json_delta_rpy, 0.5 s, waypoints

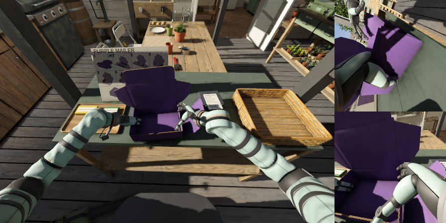R 466 -38 123, 5 75 -66, 99 -12 -6, 81, tips 11 -32 89, 12 107 91, -12 99 105. L 496 165 19, 41 -12 -90, -10 98 -17, 5, tips 12 -30 103, 17 -47 104, 3 -49 104. Base. Head 0 45. Camera 125 -1 579, 63 0 -78, 0 -100 0

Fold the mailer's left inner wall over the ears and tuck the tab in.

{"right": {"position": {"x": 1.4, "y": 0.7, "z": 0.0}, "rotation": {"roll": -0.1, "pitch": 0.1, "yaw": 0.0}, "thumb": {"thumb_x": 0.0, "thumb_y": -0.3, "thumb_z": -0.3}, "index": {"index_x": 0.2, "index_y": -0.5, "index_z": 0.2}, "middle": {"middle_x": 0.1, "middle_y": -0.2, "middle_z": 0.1}}, "left": {"position": {"x": 2.0, "y": 2.0, "z": -18.0}, "rotation": {"roll": 0.4, "pitch": -0.9, "yaw": -0.4}, "grip": 0.00, "thumb": {"thumb_x": 0.6, "thumb_y": -3.0, "thumb_z": -1.1}, "index": {"index_x": 0.0, "index_y": 0.8, "index_z": 0.2}, "middle": {"middle_x": 0.0, "middle_y": 0.9, "middle_z": 0.0}}, "base": {"forward": -0.1, "left": -0.1, "turn_left": 0.0}, "head": {"pan": 0.1, "tilt": 0.0}}
